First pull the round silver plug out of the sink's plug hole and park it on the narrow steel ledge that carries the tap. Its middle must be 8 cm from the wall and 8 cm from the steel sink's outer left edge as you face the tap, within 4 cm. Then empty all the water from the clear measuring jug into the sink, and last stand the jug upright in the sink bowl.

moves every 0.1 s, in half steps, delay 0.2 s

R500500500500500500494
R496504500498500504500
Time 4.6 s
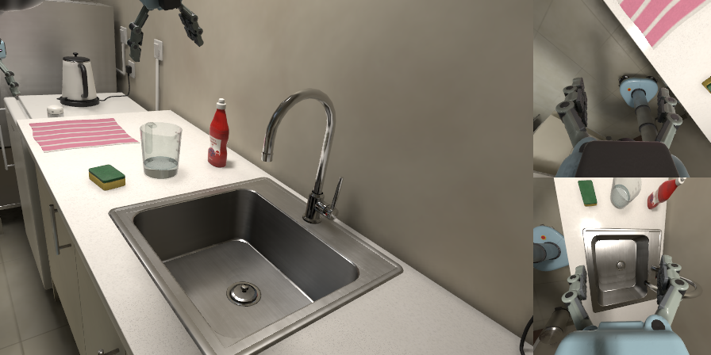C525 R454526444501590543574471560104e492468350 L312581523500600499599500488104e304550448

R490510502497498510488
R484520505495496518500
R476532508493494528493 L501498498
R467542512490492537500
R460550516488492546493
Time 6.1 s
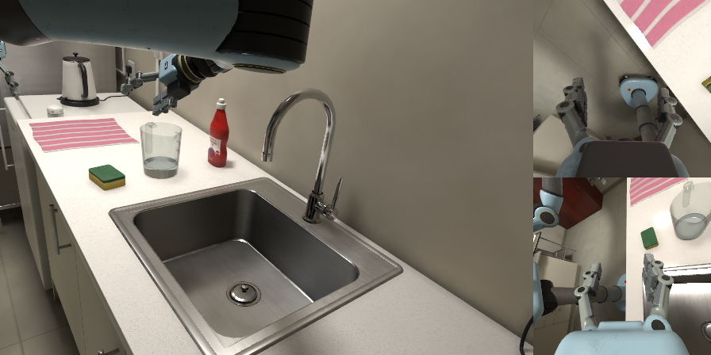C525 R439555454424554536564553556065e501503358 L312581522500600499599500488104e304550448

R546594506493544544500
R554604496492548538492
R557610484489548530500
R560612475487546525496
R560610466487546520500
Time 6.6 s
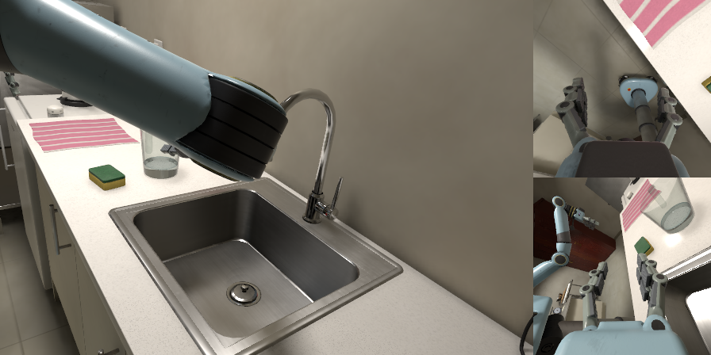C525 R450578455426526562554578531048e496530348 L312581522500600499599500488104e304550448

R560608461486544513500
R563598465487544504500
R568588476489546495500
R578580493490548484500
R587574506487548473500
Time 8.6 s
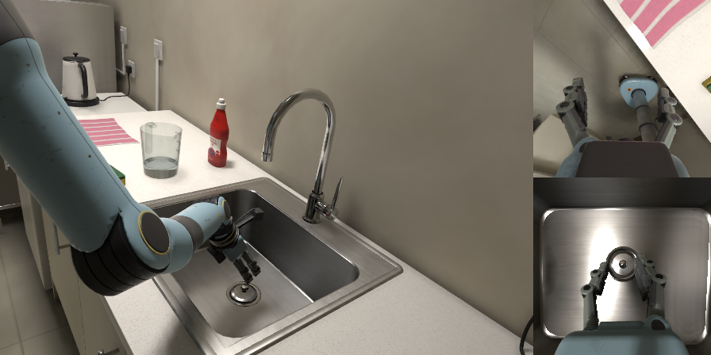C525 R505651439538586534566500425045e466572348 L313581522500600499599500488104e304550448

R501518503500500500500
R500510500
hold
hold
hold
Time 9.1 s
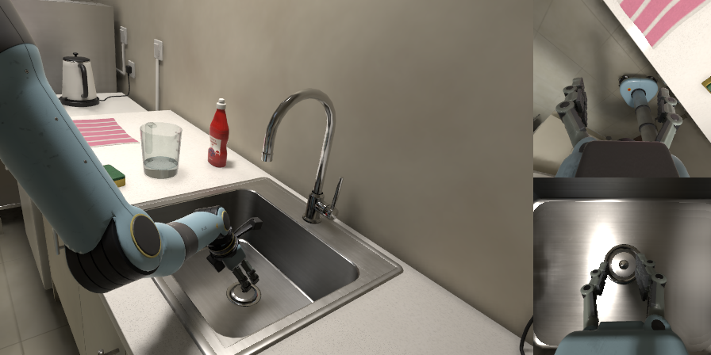C525 R505657440537587533566500425045e462576352 L313581522500600499599500488104e304550448

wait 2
R503502499
R503506499
R503508499
R503508499
R503508499
R503510499
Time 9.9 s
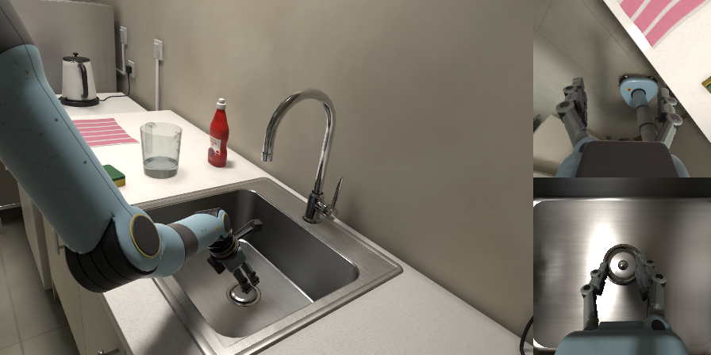C525 R506659440537587533566500425045e462576352 L313581522500600499599500488104e304550448

R504510497
R502510496
R501510498
R501510498
R500510500
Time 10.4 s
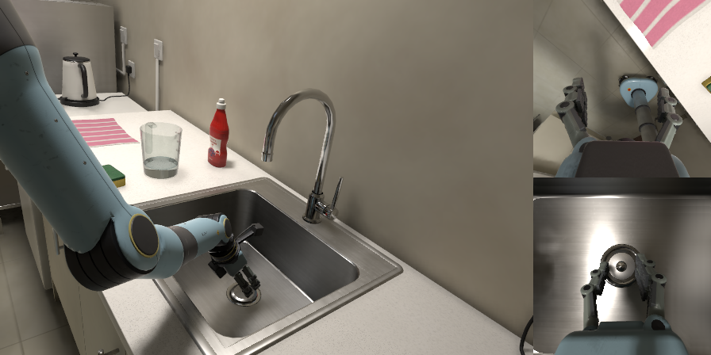C525 R506661440537587533566500425045e461577354 L313581522500600499599500488104e304550448

R498510499
R498510499
R500510500
R500508500
R500500500
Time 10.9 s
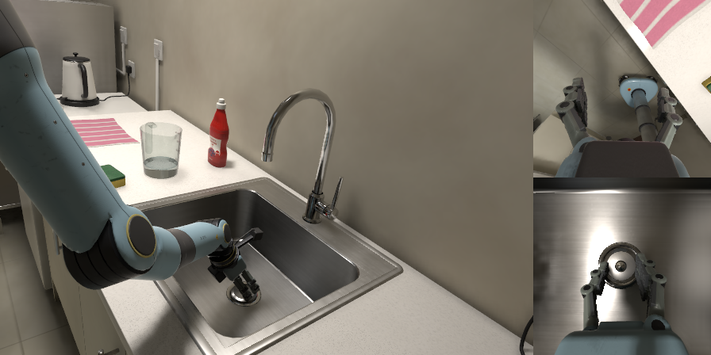C525 R506664439537587533566500425045e460578355 L312581522500600499599500488104e304550448

hold
hold
hold
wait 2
R501498498500500500460
R501496498500500500460
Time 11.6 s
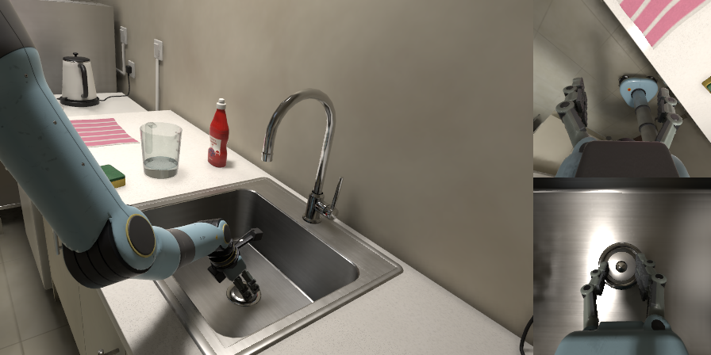C525 R506665440538587533566500425045e459578356 L312581522500600499599500488104e304550448

R500496500500500500460
R500498500500500500466
hold
hold
hold
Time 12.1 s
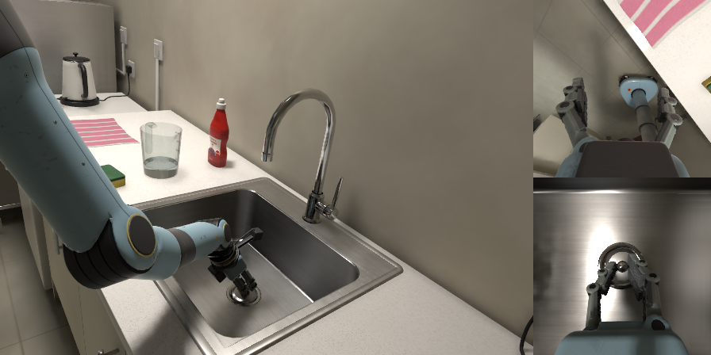C525 R506664440538587533566500425020e460578355 L312581522500600499599500488104e304550448

hold
R499494502
R498486504
R496474512
R495462522
R493448535
R492434546
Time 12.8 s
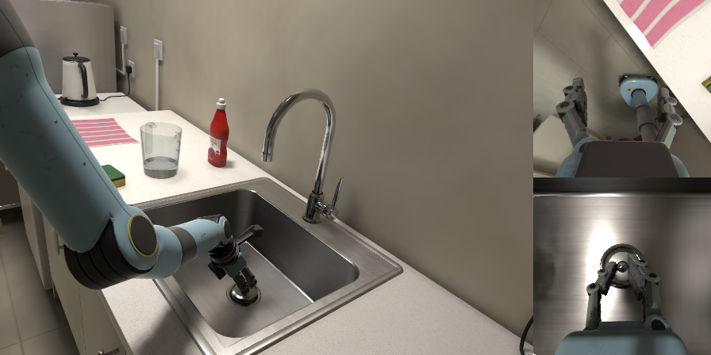C525 R506662440538587533566500425020e460577355 L313581522500600499599500488104e304550448

R491420556
R490410563
R490402569500502500500
R490398571
R492398572
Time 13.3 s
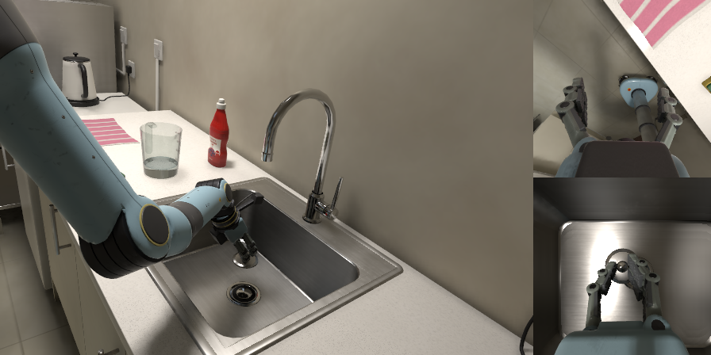C525 R504644453538587533566500425020e464575359 L313581522500600499599500488104e304550448

R497404572
R506420577
R516434582501502498500
R525452587
R530466590503502499500
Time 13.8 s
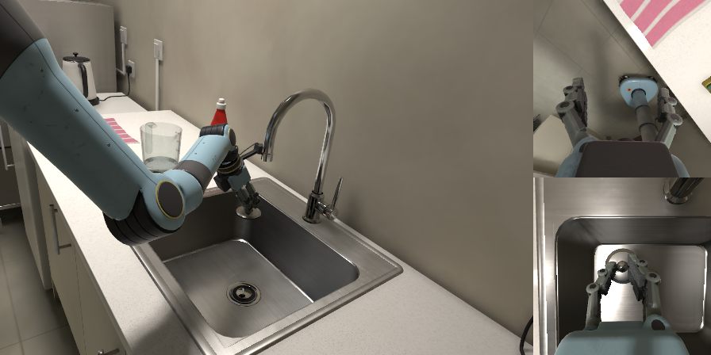C525 R503620472538587532565500424020e465573376 L313581522500600499599500488104e304550448

R534482592
R534496587
R530506578
R524512564501500498500
R516516548
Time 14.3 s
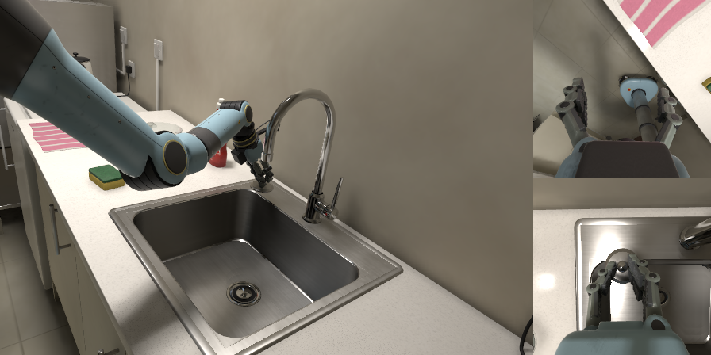C525 R511613495538587532565500424020e460564403 L313581522500600499599500488104e304550448

R510518534
R503520520500498500500
R500520509
R499518502
R498512499
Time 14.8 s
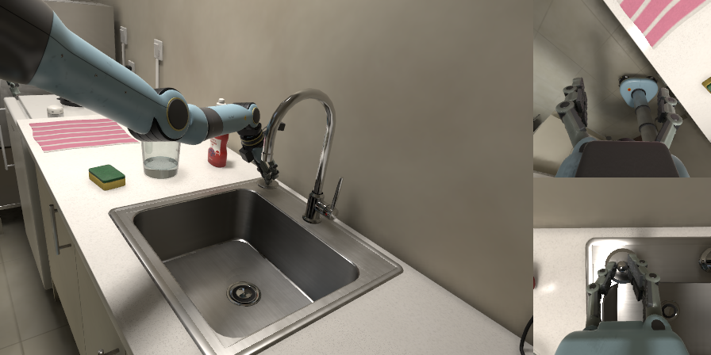C525 R515617508538587532565500424020e457550420 L312581523500600499599500488104e304550448

R499506497
hold
hold
hold
R500502500
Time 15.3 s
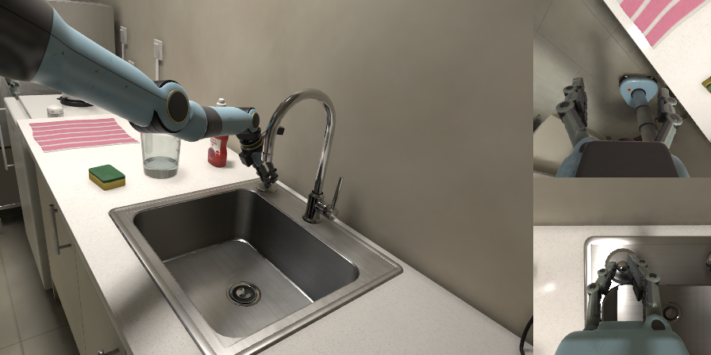C525 R515620508538587533565500424020e456548422 L313581523500600499599500488104e304550448

R500506500
R498508499
R499508497
R501510498
R500498500
R501498498
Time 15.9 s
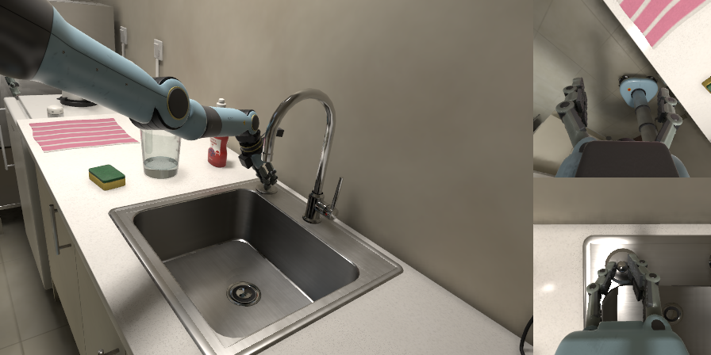C525 R515621508538587533565500424020e456547423 L312581523500600499599500488104e304550448

hold
R501498498
hold
hold
R500500500500500500522
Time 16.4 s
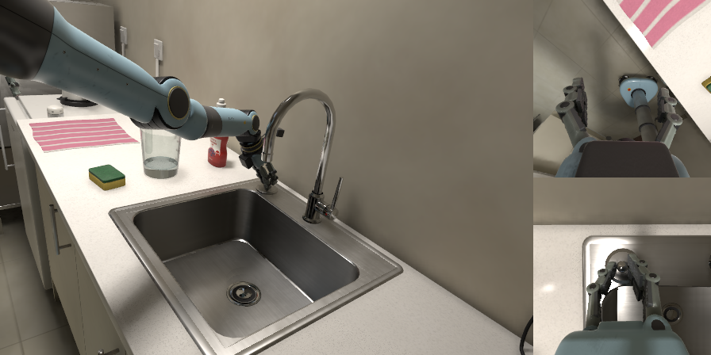C525 R515621508538587533565500424020e456546423 L313581523500600499599500488104e304550448

hold
R498496499
hold
R501498498
hold
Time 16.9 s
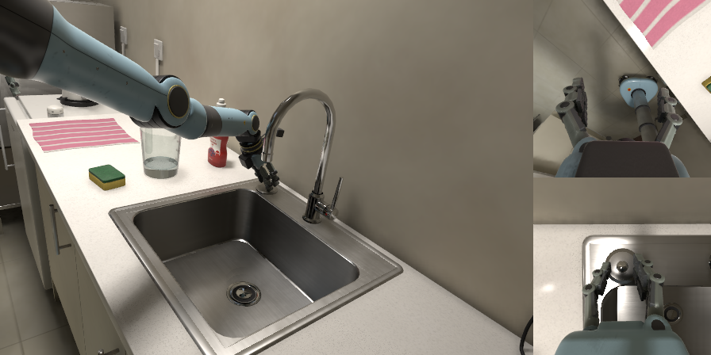C525 R515621508538587533565500424042e456546423 L313581523500600499599500488104e304550448

hold
hold
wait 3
R499498497
hold
hold
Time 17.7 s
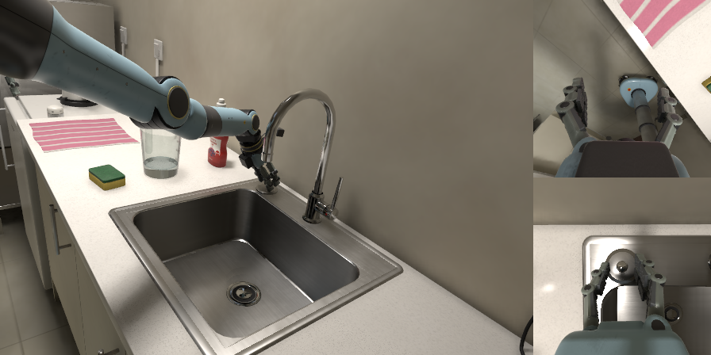C525 R515621508538587533565500424042e456546423 L312581523500600499599500488104e304550448

hold
R500494500
R500486500501500498500
R500476500502500496500
R504466502504502493504
R509450509506504483500
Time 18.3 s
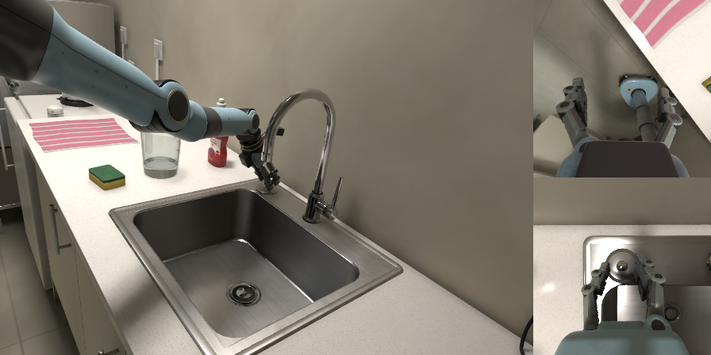C525 R515620508538587533565500424042e456548422 L312581523500600499599500488104e304550448

R513436518512504472507
R515420528519504463500
R514404534528504454500
R504390545536502447503
R490382555541496442505
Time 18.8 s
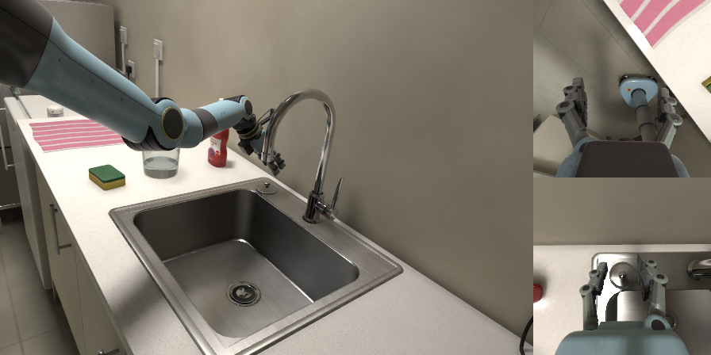C525 R518606511554575538563495422049e455556417 L312581523500600499599500488104e304550448

R469378561543488441500
R450378558542482445503
R430386549539476450500
R415392547536472456500
R406404544532468460500
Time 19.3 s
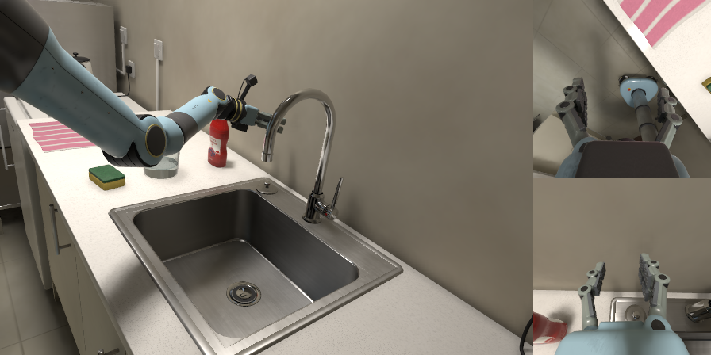C525 R514577525576526560564491423057e447564414 L312581523500600499599500488104e304550448

R399410545525464464500
R391424546520456470500
R389434546514450473500
R387452550505442478500
R390464549499440479500
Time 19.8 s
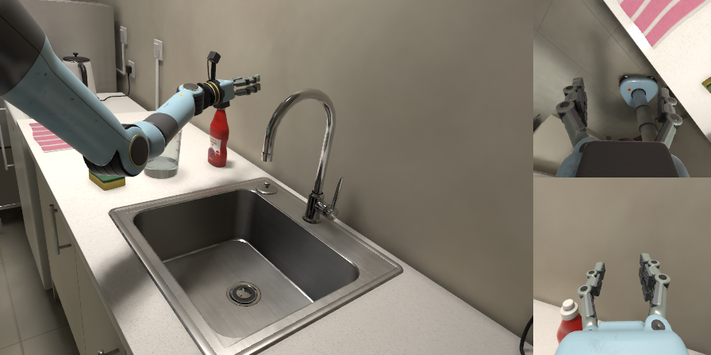C525 R490552537556485581580485442057e440568413 L312581523500600499599500488104e304550448

R413480534496450487500
R443498520492464494500
R459506510488474496500
R463506510487476495500
R461506509488476496500
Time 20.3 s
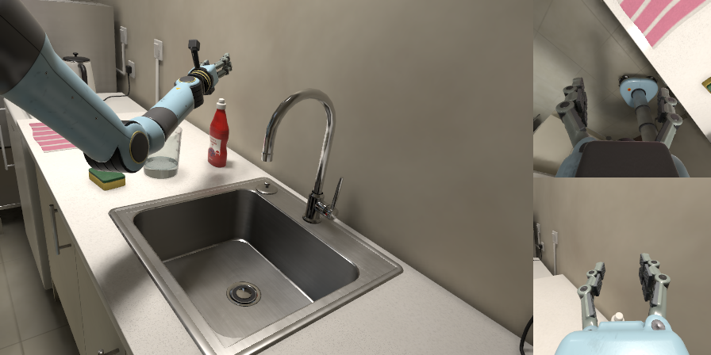C525 R467545547515479597594473479057e440566415 L312581523500600499599500488104e304550448

R457508509487474495500
R438526507474462493500
R420546497456448493500
R423570479441446492500
R440586460432452492500
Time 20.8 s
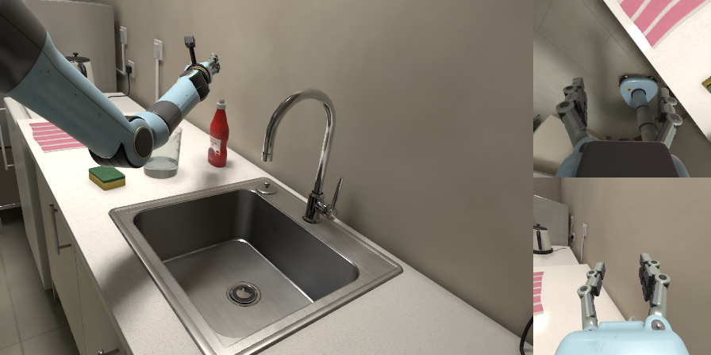C525 R457547549495489599595469501057e442564416 L312581523500600499599500488104e304550448

R465594442425462493500
R487594428420472493500
R505582424428482492500
R512568428437488492500
R516552438452494493500
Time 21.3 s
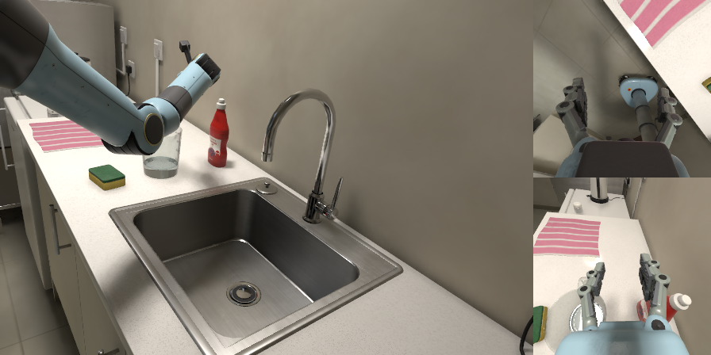C525 R442569539457548577582484555057e446558420 L312581523500600499599500488104e304550448

R514538451462498494500
R509526469477500497500
R504516484487498498500
R501510494494498499500
hold
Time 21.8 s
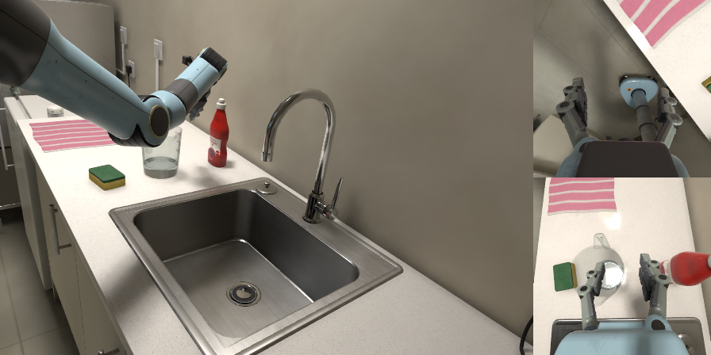C525 R445582525457575550579504561057e448556422 L313581522500600499599500488104e304550448

hold
hold
R500506500
R500514500500500500491
R499524502
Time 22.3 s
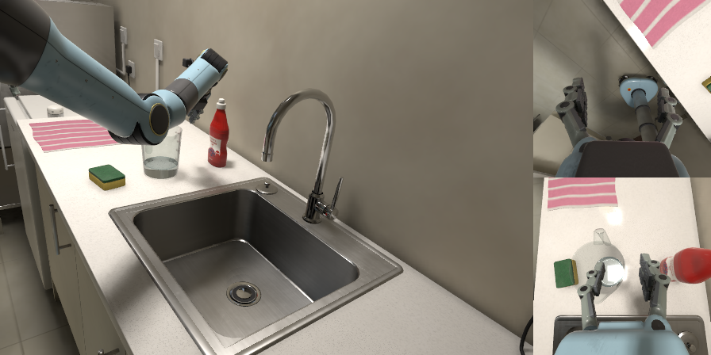C525 R445584524457577548578505562057e447555422 L312581522500600499599500488104e304550448

R498534504500500500490
R499544502
R499546502
R498542499
R498532499
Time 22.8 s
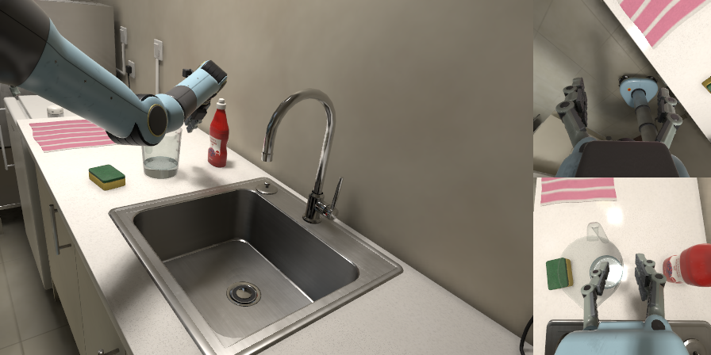C525 R445591525457577548578506562044e447555422 L312581523500600499599500488104e304550448

R501522498
R501512498
hold
hold
R500498500500500500460
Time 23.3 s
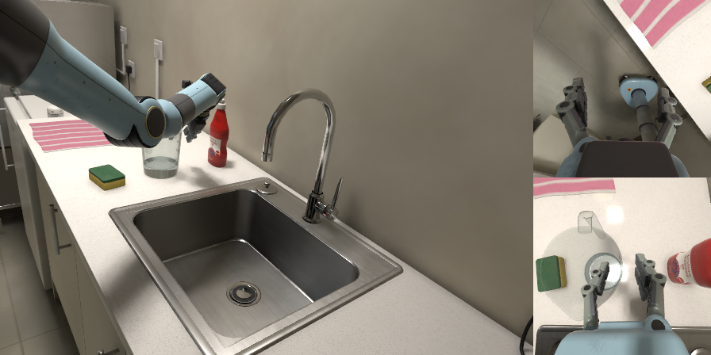C525 R445599525457577548578506562044e446556422 L312581523500600499599500488104e304550448

R500500500500500500460
R500500500500500500460
R501498498500500500466
hold
R501498498
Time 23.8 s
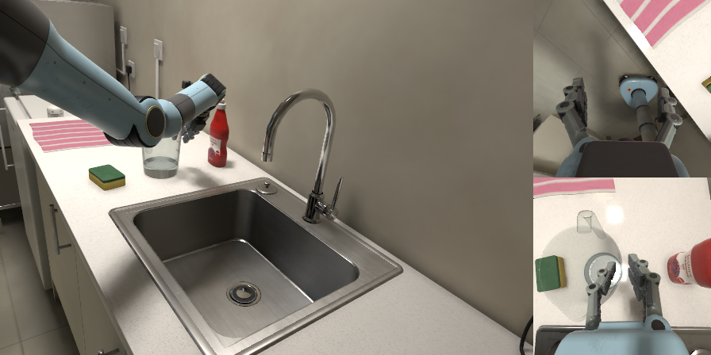C525 R445599525457577547578506562015e446556422 L312581523500600499599500488104e304550448

hold
hold
hold
R500492500
R500486500
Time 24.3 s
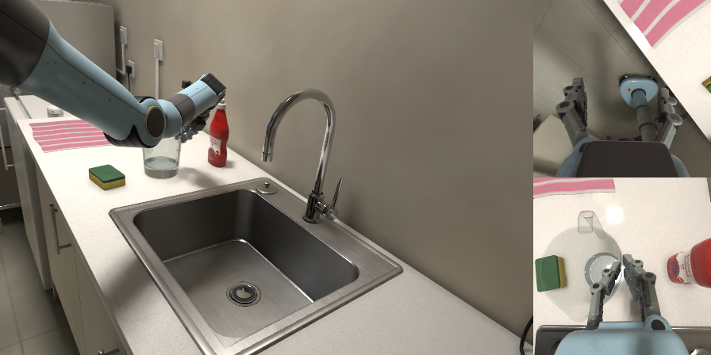C525 R445599525457577548578505562004e446556422 L312581523500600499599500488104e304550448

R500472500
R499460497
R499452497
R499456497
R499466497
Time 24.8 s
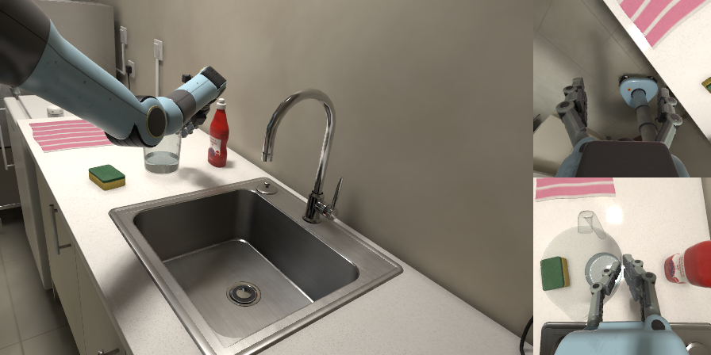C525 R445595525457577548578505562004e446556422 L313581523500600499599500488104e304550448

R499480497
R498488499
hold
hold
hold
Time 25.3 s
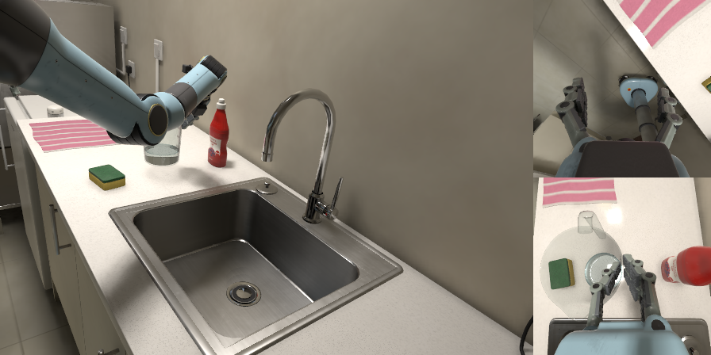C525 R445588525457577548578505562004e447555422 L313581523500600499599500488104e304550448

R500496491501500503500
R501496485504502505500
R502498474506504505500
R504498462510504507500
R506496445513506509500
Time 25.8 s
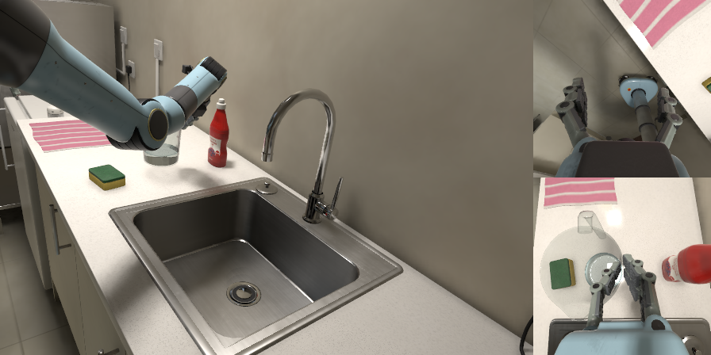C525 R445588523457575550579505561004e447557421 L312582523500600499599500488104e304550448

R504492430517510511500
R502488413520512513500
R498484402522510514500
R494484398525506517500
R492484402526502520500
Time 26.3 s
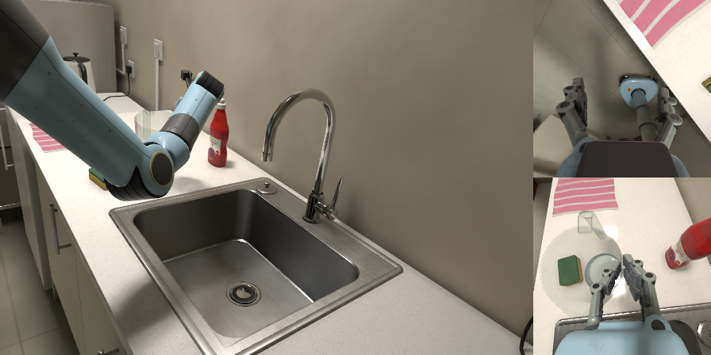C525 R446586506457563564584502554004e455570398 L313582523500600499599500488104e304550448

R496488411528498521500
R505492424528496521500
R523502438526498520500
R539512450523500516500
R550518460520502513500
